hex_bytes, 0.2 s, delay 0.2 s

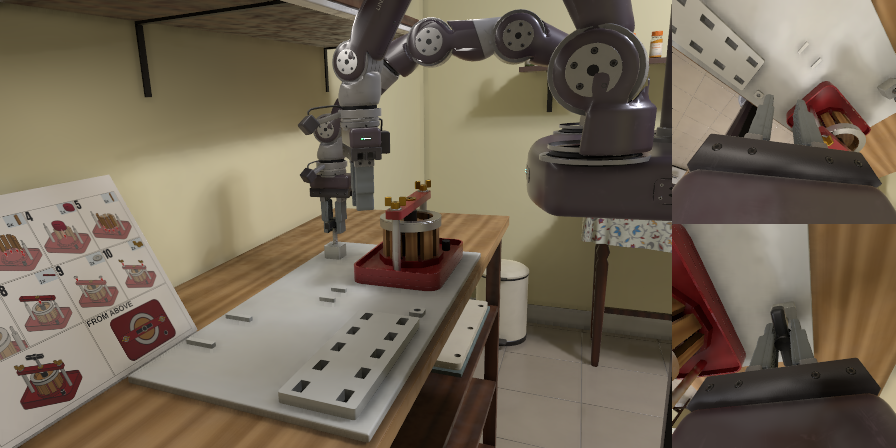R -17 289 1150, -1 100 -1, -91 0 41, 21. L 37 172 855, 0 100 1, -13 -1 99, 30. Base. Camera 1222, -1 24 97, 100 5 0

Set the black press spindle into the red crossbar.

80E7ED70A7FE8027B9FFF800800800800800800AEF800800800
